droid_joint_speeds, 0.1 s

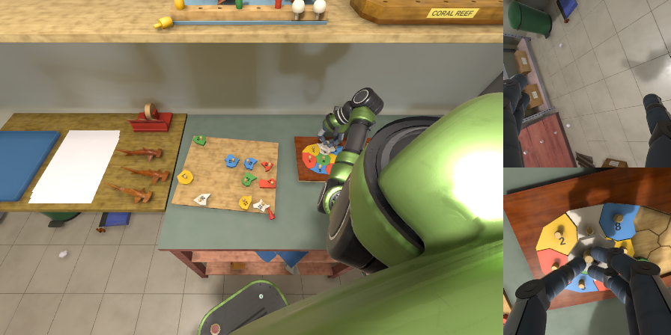R joints 55 27 83 41 -111 88, 442 -628 104, 3 -8 -100, -65 -76 4, 3, tips 0 -10 146, 12 13 148, -12 7 146. L joints 85 -12 113 0 -108 -64, 189 525 3, 59 14 -80, -72 -36 -60, 126, tips 0 75 145, 12 -74 147, -12 -74 147. Torso joints 625. Base. Head -32 56. Camera 93 -39 819, 47 -30 -83, -53 -85 0

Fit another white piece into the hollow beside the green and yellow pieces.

[0.27, -0.09, 0.08, -0.20, 0.64, 0.81, 1.00, 0.000, 0.000, 0.000, 0.000, 0.000, 0.000, 0.000, 0.000, 0.000, 0.00, 0.00, 0.00, 0.00, 0.00, 0.00, 0.00, 0.000, 0.000, 0.000, 0.000, 0.000, 0.000, 0.000, 0.000, 0.000, 0.000, 0.000, 0.000, 0.00, 0.00, 0.00]
